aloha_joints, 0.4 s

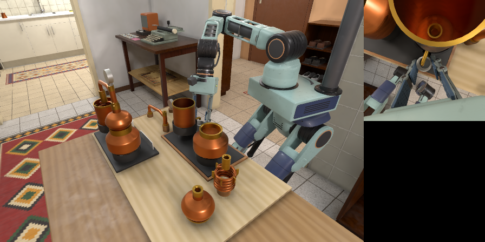R joints 81 80 90 141 92 -63 13, 385 9 812, 22 25 -94, 75 -67 -1, 36. Torso joints 285. Camera 666 660 1271, -26 -81 -53, -94 33 -5
[1.406, 1.402, 1.564, 2.461, 1.603, -1.107, 0.228, 0.26, 0.285]

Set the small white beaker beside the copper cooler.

[1.403, 1.402, 1.558, 2.458, 1.602, -1.107, 0.228, 0.45, 0.285]
